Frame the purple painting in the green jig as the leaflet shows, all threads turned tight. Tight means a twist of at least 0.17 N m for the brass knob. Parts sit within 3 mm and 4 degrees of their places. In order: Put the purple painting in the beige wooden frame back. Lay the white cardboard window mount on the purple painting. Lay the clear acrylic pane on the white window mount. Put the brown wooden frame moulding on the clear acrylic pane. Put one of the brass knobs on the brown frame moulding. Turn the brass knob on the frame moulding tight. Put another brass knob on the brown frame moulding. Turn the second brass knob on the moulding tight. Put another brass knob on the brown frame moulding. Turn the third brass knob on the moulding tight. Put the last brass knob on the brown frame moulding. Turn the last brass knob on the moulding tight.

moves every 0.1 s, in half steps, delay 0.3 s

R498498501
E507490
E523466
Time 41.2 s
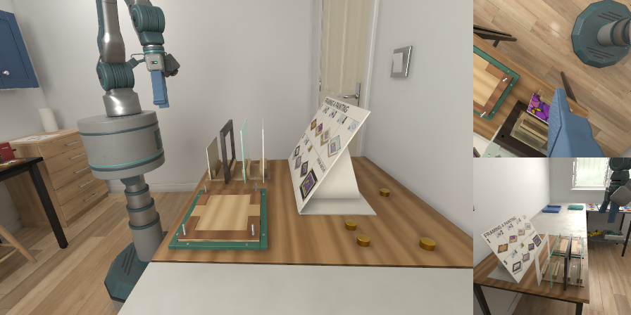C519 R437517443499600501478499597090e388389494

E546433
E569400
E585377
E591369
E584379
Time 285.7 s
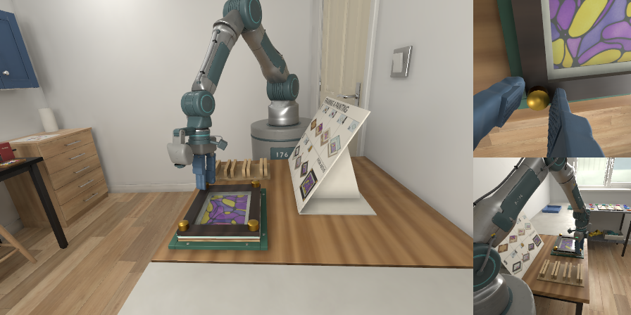C519 R468579411497599488473487405033e509447473

hold
hold
hold
hold
hold
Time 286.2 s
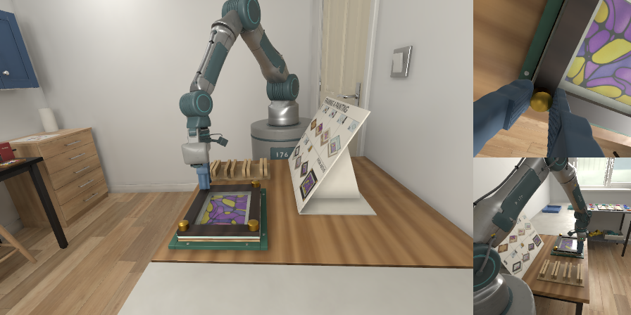C519 R469579411500599487502487401023e509447474

R500496504500514500500
R500496504500524500500
R498496504500526500500
R500496504500520500500
R500496504500514500500
R500496502500510500500
R500496502
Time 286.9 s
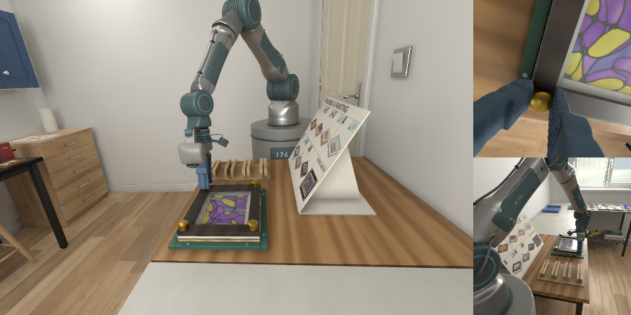C519 R469579412499599487487487402024e509446474

hold
hold
R500496502500512500500
R498496502500522500500
R498496502500522500500
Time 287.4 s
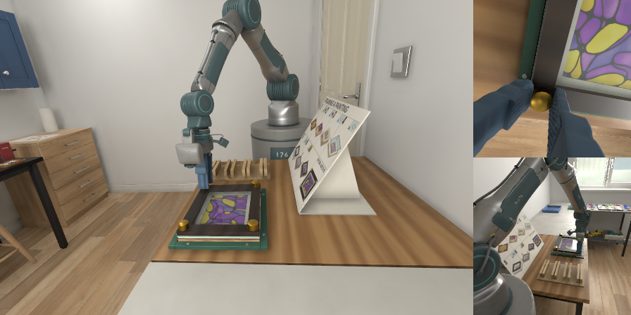C519 R469579412498599487484487402024e509446474

R499496502498518500500
R501496502498512501500
R501496502500508500500
hold
hold
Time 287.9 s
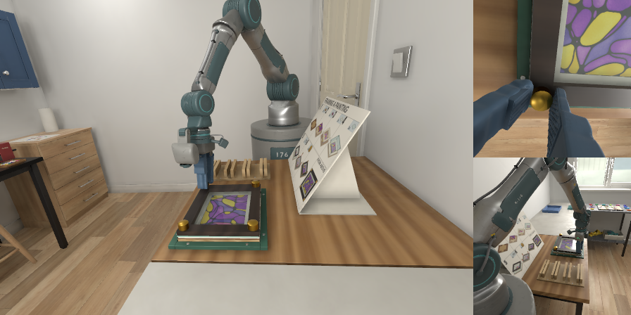C519 R468579412496599487469486406024e509446474

R501496502500524500500
R497498503500548500500
R498498505500552500500
R500496504500542500500
R499496503498530501500
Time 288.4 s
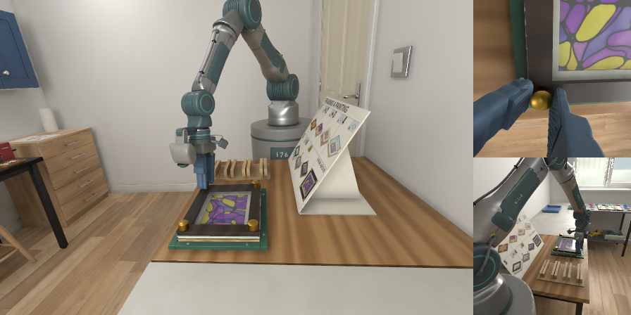C519 R468579412494599488452487413024e510446473

R500498503498522501500
R501498502500514500500
R501498501500510500500
R501498501500506500500
hold
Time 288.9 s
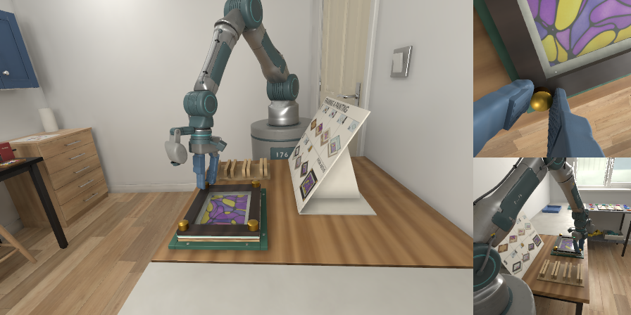C519 R467579412491599490432487427023e510446473

hold
R501498501500502500510
R501498501500502500509
hold
R503496503500500500500
R503494503
